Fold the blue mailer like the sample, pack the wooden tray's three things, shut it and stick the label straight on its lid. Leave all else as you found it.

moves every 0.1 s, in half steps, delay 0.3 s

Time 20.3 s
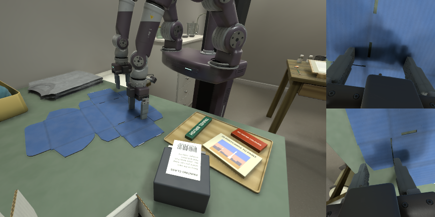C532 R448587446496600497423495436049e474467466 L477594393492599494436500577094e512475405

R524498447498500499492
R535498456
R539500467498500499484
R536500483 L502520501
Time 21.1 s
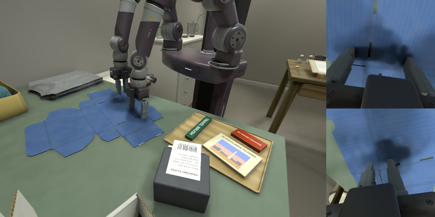C532 R455587430496600496423495436014e480468456 L477594393492599494436500577094e512475405

hold
hold
R500498500498500499494
hold
hold
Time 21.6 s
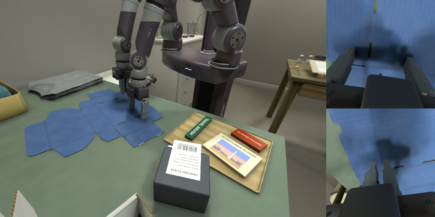C532 R456587430496600497423495436014e480468456 L477594393492599494436500577094e512475405

hold
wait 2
R494490499500500500525
R490474498500500500534
R488450497
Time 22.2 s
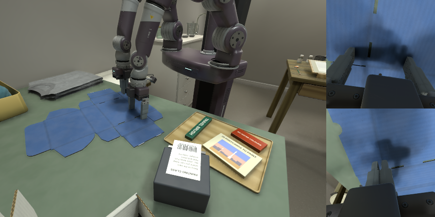C532 R456587430496600496423494436006e480468457 L477594393492599494436500577094e512475405

R490434493502502501497 L502518501
R490446469503514499500 L503510499501500498500
R492472444501526498500 L500498496504500495500
R492496439498530499500 L483484479
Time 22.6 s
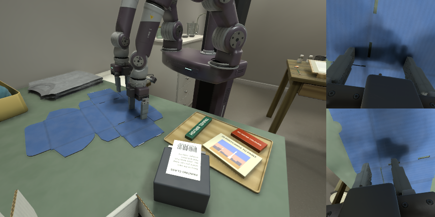C532 R454579429496600496423494436037e482462460 L477594393492599494436500577094e512475405

R492512448498528499512 L462472459501500498481
R494526460498528499500 L445474438
R492534468498532499516 L434484422499500502472
R494540480499534497500 L430490412
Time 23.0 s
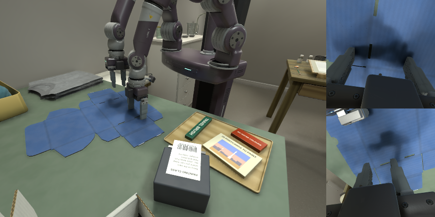C532 R452574420496600497414495448037e483463457 L476593392494600496436500577094e512475404

R498546490499534497513 L429492409497500501482
R499548497498534499500 L427498413
R498546499498532499506 L429504424500500500490
R498540499498530499500 L442512443
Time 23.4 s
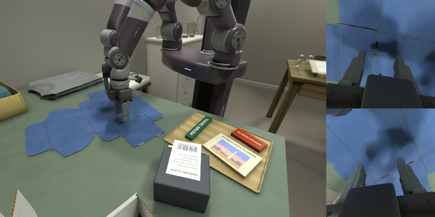C532 R450581413496600498405496470061e480470450 L462590376494600496436499577055e508479396

R500536500498526499500 L460516462499500502494
R502528501498514499500 L480512482
R501522503 L495504496497500503480
R501516503500500500500
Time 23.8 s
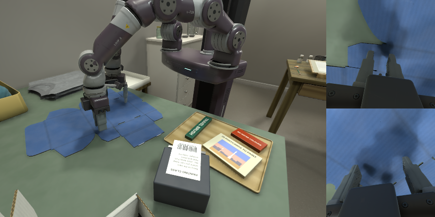C532 R450591412497600498400497493080e477477447 L448591360496600497436500577027e503494388

R501518503 L499498502
hold
R501518503
hold
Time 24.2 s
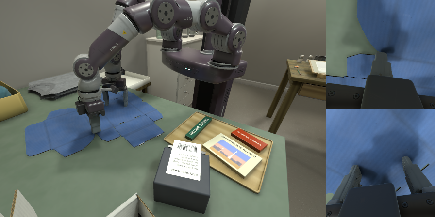C532 R450595412498600497400498500080e476480445 L446592358494600495436500577000e501498387

hold
R501506503 L502494501500500500520
R501496503 L502490501500500500540
R501488503 L502488501
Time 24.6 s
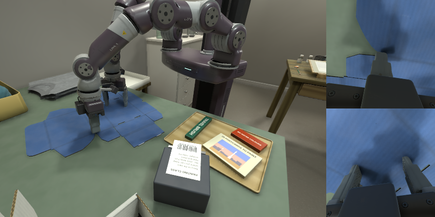C532 R450595412499600498400499500080e475481445 L445592358494600495436500577000e501498387

R499480502 L504486502500500500517
R492482503499506502500 L508490501502500501500
R482492505498514499497 L513496499504500500508
R467496505498522499500 L521498496504500500500
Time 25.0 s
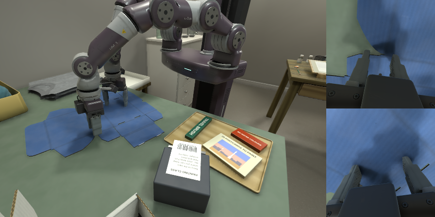C532 R450594412498600498400498500080e476479446 L445591358494600495436500577048e502496387

R454496506497528497500 L528498495505500502508
R448494508497532497500 L532498497505500502500
R449496510497534497500 L534496498506500501506
R448494508497534497500 L534496498508500501500
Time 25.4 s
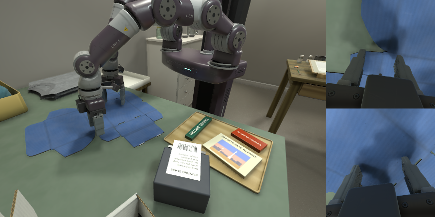C532 R446592412498600497400498509077e474479447 L447590357494600497436498577056e503495386

R448494508497532497496 L530496496507500503500
R448494508497532497500 L526500496505500502500
R448494508497532497497 L518504499
R448494508497532497500 L511506500
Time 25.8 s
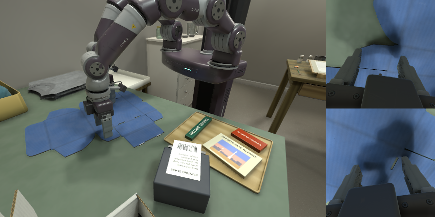C532 R434591414500600496406502534077e468482450 L454590356492600502436493576070e507490384

R448496508497532497500 L504508500
R448496508496532498500 L502510501
R450496508497530497500 L501510503
R456498506497526497497 L501508503
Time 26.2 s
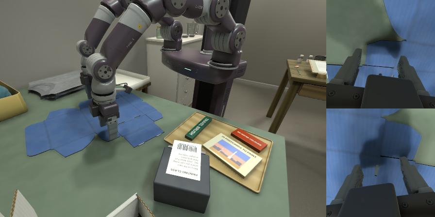C532 R422590415503600493418506557072e460487453 L458591356491599505436491576070e509489382

R463504505498522499497 L502508501
R479514504500514500500 L502510501
R491522500500506500500 L502508501
R499522502 L502506501
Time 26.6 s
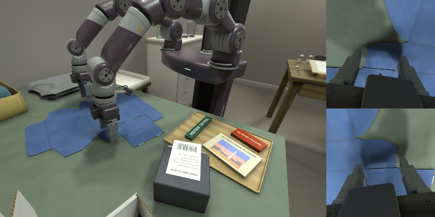C532 R412590416504600491431509572069e456491454 L458593356491600505436491576070e508490382

R502514501 L502504501
R502506501 L502504501502500501500
hold
hold
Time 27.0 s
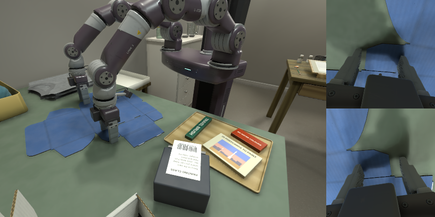C532 R409594417504600491436509576069e454496454 L458594356491600505436491576070e508492382

R503502497 L496504509500500500500
R505502494500500500500 L490504517498500499500
R508502493 L483502523
R508502493 L483502523
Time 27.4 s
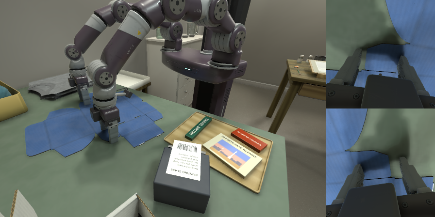C532 R409595417503600491436509576069e454497454 L458594356491600505436491576070e508492382

R510502492 L487502520
R511502490 L490502513
R510502492 L493502510
hold
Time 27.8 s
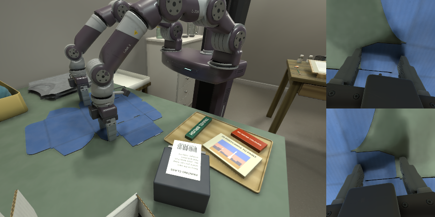C532 R410595416503600492436508576070e454497453 L455595359493600504436492576070e506492384

hold
R511496494500500500500 L494496508502500501500
R513492495503502503500 L494492508496500498500
R514490493509500509500 L493490510492500494500
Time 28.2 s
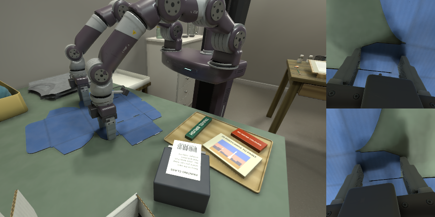C532 R410595415502600493436507576071e455496453 L455595360493600503436494576072e505493385

R512488492512500512500 L495486511487500490500
R513482490507500508500 L492480512490500493500
R514478489502500501500 L490476513
R511484490 L491484511
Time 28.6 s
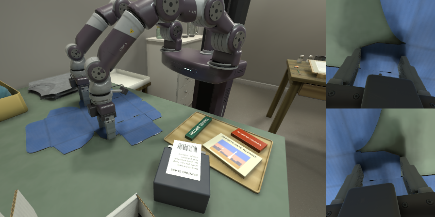C532 R411594416497600498436500577072e457495451 L455594360498600498436500577072e504492387

R510496492 L493494510503500503500
L494500508
hold
R510500493495500496493 L494498508505500504492
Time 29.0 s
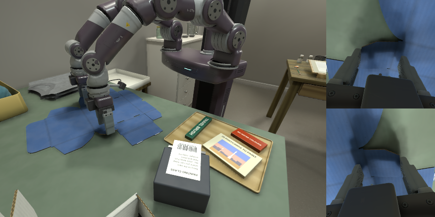C532 R411590415493600503437493577071e459492450 L454590361502600493436507577072e503491389

R513484490487500490500 L492482514514500513500
R520468485478500481482 L487466520522500519486
R528464477480502482500 L481462527520500518500
R534476469487502485485 L474472534515500511485
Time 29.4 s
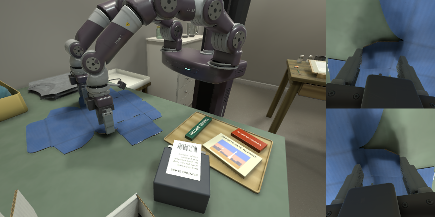C532 R411589415493600502436494577068e459492450 L454589361501600494437506577067e504491389

R525470468492500494500 L472468529507500508500
R531476470495500498491 L476476535505500504491
R532488468495500498500 L475488537503500503500
R533502466495500496496 L473502536505500504496
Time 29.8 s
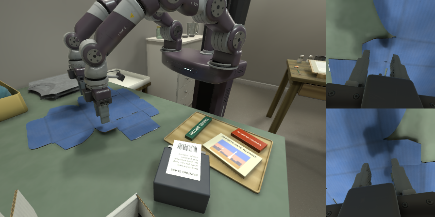C532 R416582409503600491437509577041e460486452 L449581366492600505437491577041e506485390

R528518467494500495500 L474518534506500505500
R525530469492500494500 L477530531508500506500
R521538479493500492500 L484538521507500508500
R514540489493500492500 L492540512507500508500
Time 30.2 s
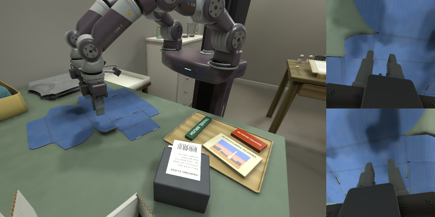C532 R422582402505599488437513577028e463487449 L443582374489599508437487577028e504487393

R506536496492500494500 L498536505507500508500
R502528501493500497500 L499528502506500507500
R499520502495500498500 L502522501505500504500
R499514502 L504514500
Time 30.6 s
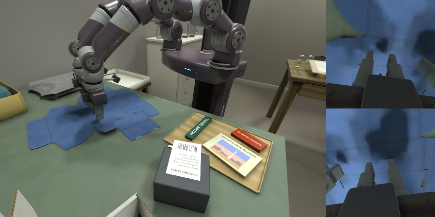C532 R425589399510598483438519576028e462491447 L441589377485598513438481576028e502491392

R501506503 L504506500
hold
hold
R502500501 L502500501
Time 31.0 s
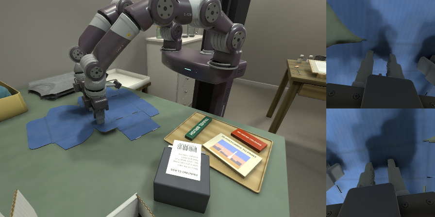C532 R425594399512597480438523575028e460495447 L441593377483597516438477575028e502495391

R498500504500500500512 L503498499500500500520
R488492517502498501500 L512486492498498499500
R475488537504498502514 L523476482495496496531
R455476557503498503500 L538468464494496495500
R441468572505496504513 L551468450495498496507
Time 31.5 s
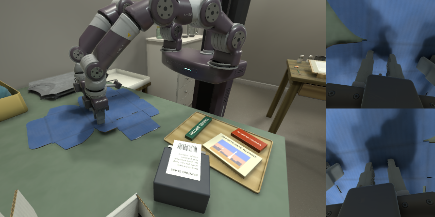C532 R425593399511597480438523575039e460495448 L441593377483597516438477575028e502495391

R435470581505498504500 L557476442495500496500
R437480577505500504500 L555490441495500496500
R452500558505500504500 L539512458
R471520535 L521526479
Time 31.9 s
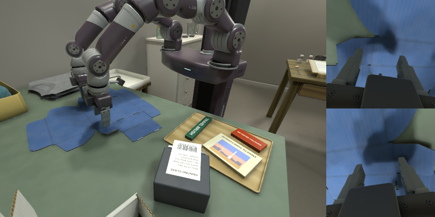C532 R414589412510598483436519575066e454492456 L450587368486598512436482575066e507487387

R488530517 L507530494
R498526504 L503524499
R503516499 L502514501
L502502501
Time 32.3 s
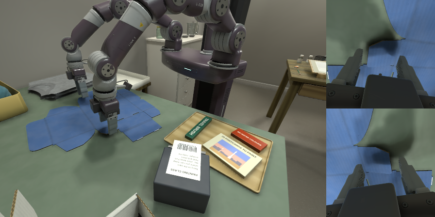C532 R406589422508599485436516575066e451494460 L456590361487599510436484575066e509488383

hold
hold
hold
hold
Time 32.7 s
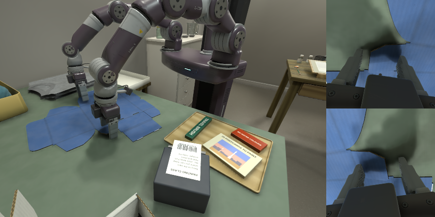C532 R405593423508599486436516575066e450497460 L456593360487599510436484575066e508490383

R504498502
R505496502
R504496502
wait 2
R510500487502498501500 L501502503500498500500
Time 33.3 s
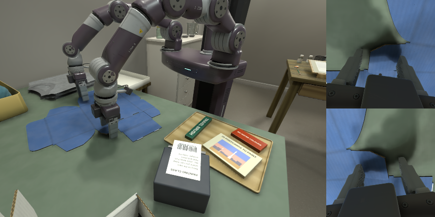C532 R405593423508599486436516575066e450496460 L456593361487599510436484575066e508490383

R521502472 L500504504
R525502469 L499504506
R523500478 L499500506
R517496486 L496498509
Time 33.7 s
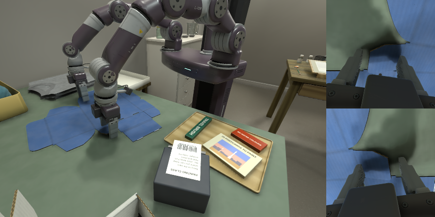C532 R407593420508599486435515575066e451496458 L456594361487599510435484574066e508490383

R511494490499500502497 L493496510500500500497
R508486493 L493484510
R511478490498500499493 L492474514
R515472485 L487468518499500502493
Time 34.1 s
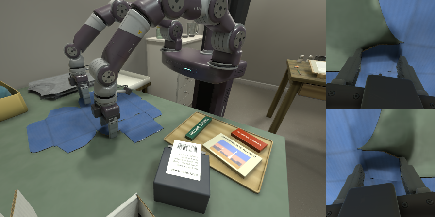C532 R410593416507599487435515575067e453496456 L456594362488599509435485574067e508490383

R519470482500500500490 L484468521500500500485
R522470479502500501500 L480470526500500500500
R524468476502500501490 L480468526498500499490
R527472473504500502500 L478470530496500498500
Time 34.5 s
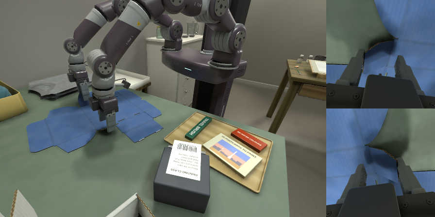C532 R412588415506599487435513575050e455492455 L454588364488599507435487574050e508487385

R531478470503500503492 L476478535497500497492
R531490470499500502500 L475490532500500500500
R528500471496500498496 L475502532503500503496
R528512471494498493500 L475512531506500505500
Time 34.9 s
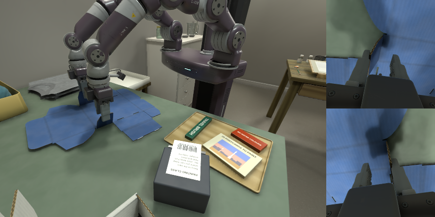C532 R417582408504599490435510575032e460487451 L448582370490599505434490575032e506484391

R526522472493500492500 L476522529508500506500
R521530479492500494500 L481530522507500508500
R515536485492500494500 L488534517506500507500
R508532493492500494500 L494532508506500507500
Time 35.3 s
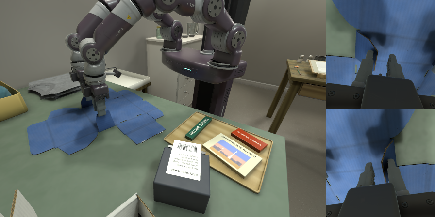C532 R422584403507599488435514574028e462487449 L443584376488599508434486574029e504486393

R504528500494500495500 L501528503507500508500
R501522503 L503522499
R500520504499500497500 L503516499
R500514504
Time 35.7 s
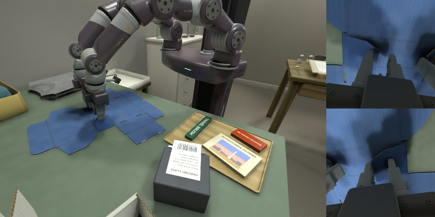C532 R425590400511598482436520574029e461493448 L441591379484598513435480573028e502491393

hold
R499508502500500500500
hold
R501504503 L505508498
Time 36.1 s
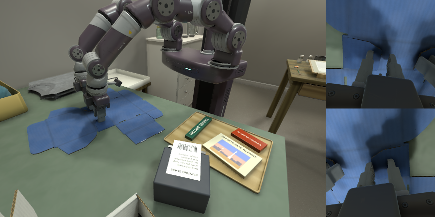C532 R425593400512597481436522574027e460495448 L441592379482597514436477573028e502493392

R502486501505500504500 L510490492495500496500
R504466502507500508503 L519470482491500491503
R498454510508500510500 L523456478489500491500
R491456520510500511504 L525456478489500491504
R481468527513500510500 L526468477487500490500
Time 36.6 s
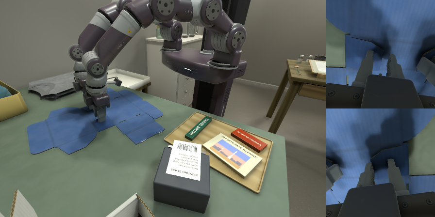C532 R425590400510598484435518574030e461492447 L443590377485598512435482574030e503491392

R478482530515498511500 L526482470485500489496
R493490536510494513500 L529498465484500493500
R517496545503488512500 L531508466484500497500
R536496556501478512500 L522506479488500501500
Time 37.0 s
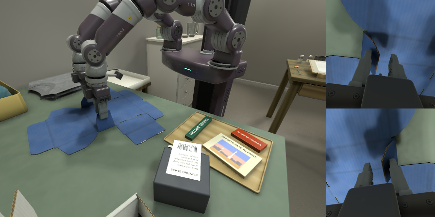C532 R422584404503600491434509575034e463488448 L447584372491600504434491575034e504486393

R543498561501472513503 L510500493
R541500545499470513500 L503498499498500499500
R536500527497470512500 L500498500
R535500516498470510500
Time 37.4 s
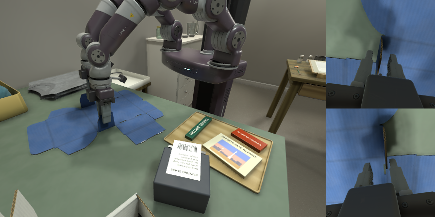C532 R427583416493600493424499565037e468477453 L452585366493600495434499575030e506484392

R535500514498468510504
R535498514498468510500
R535498514495468511500
R535500514495468511500
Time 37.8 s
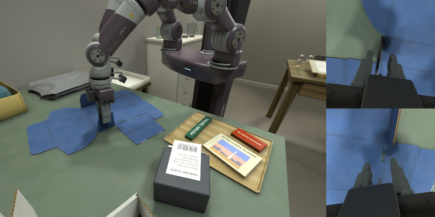C532 R434583420487599489411494545041e473471456 L452585366494600495434500575030e506484392

R535500514497470512504
R534500513499470513500
R534500513499468513500
R535500514499468513500
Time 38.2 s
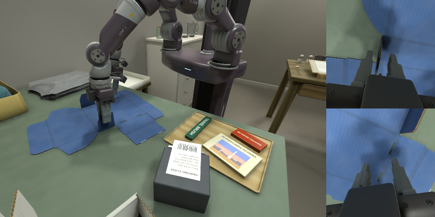C532 R441583422483597483404488526045e477469458 L452585366494600494434500575030e506484392

R535498514499470513504e511488500 L502498501500500500470e498504499
R536498512498468514500
R536500512498468514500
R538500513498468514500
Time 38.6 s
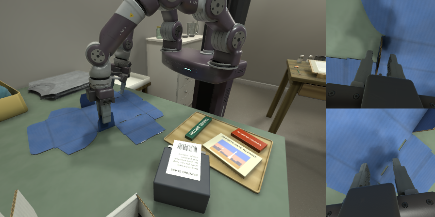C532 R448584425479595477402479504049e481466461 L452585366494600495434500575030e506484392

R537500515500470515504
R535500514500470515500
R536498512500468515500
R536498512500468515500
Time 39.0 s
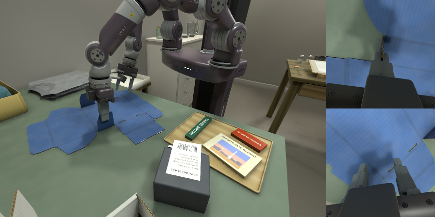C532 R455584428475592470407468481053e484464462 L452584366494600495434500575002e506484392

R535500514500468515504
R535500514499468517500 L502498501
R535502514499470517500e507508494 L501492498502500496500e500504500
R532508512494474517500e499520487 L501486498504500495500
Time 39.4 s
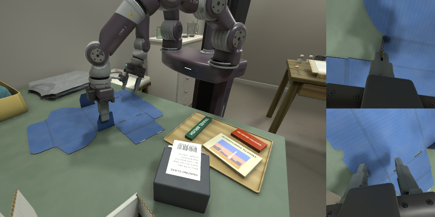C532 R463583430472589464418458461057e488464463 L452584366494600495434500575002e506484392

R528518510489480519500 L498482499507500494500
R520522509486488516500 L498480499505500494500
R511520509486494511500 L499482497505500494500
R504512506490498507500
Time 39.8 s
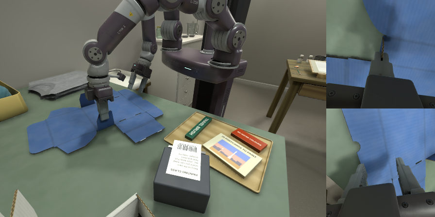C532 R469585433469584455434447446057e489466461 L452583366496600497434500575002e506485392

L502496501
R502500501
hold
R501500498
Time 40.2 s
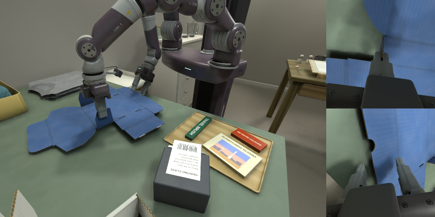C532 R471589434465578448441438448057e488475458 L451580365499600499434500575002e505486391

R493500492502500501500 L502498501501500498500
R484500486503500499495
R482500486
R484502486502502501467 L502500501500500500500
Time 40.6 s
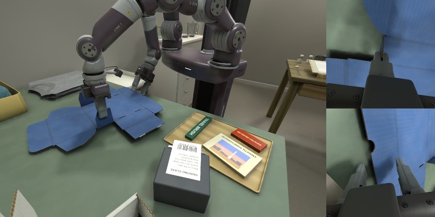C532 R471589434465578448441438448057e488475458 L451580365499600499434500575002e505486391

R495506496 L503506503497500503500
R503508499499500502475 L507516508496502505513
R507510503 L508518510498502505500
R511516509 L507518508497500507530
